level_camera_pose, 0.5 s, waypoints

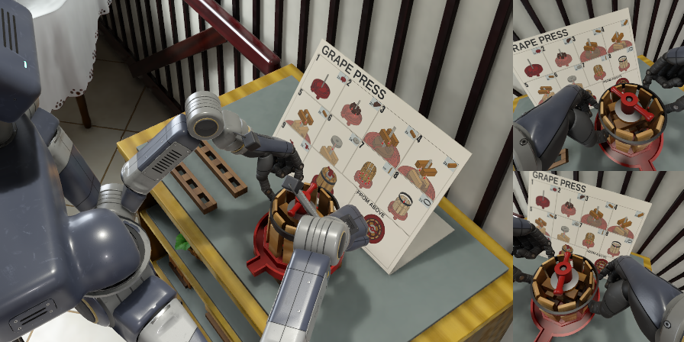R 132 983 718, -24 91 34, 82 0 57, 29, tips 12 17 124, 14 78 125, 6 43 74, -10 40 66, -21 39 60. L 57 983 827, 24 91 -34, -82 0 -58, 29, tips 12 -17 124, 14 -77 125, 6 -44 75, -10 -40 66, -21 -39 59. Base. Camera 1143, 0 75 66, 100 0 0
R533746429476591534582500557029t500500500i500500500m500500500r500500500l500500500 L514746457524591466418500442029t500500500i500500500m500500500r500500500l500500500 B500500500

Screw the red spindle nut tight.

R531745431476591535582500557029t506500501i501500500m500499500r500500501 L513745456524591465418500443029t506501500i501501500r499500500
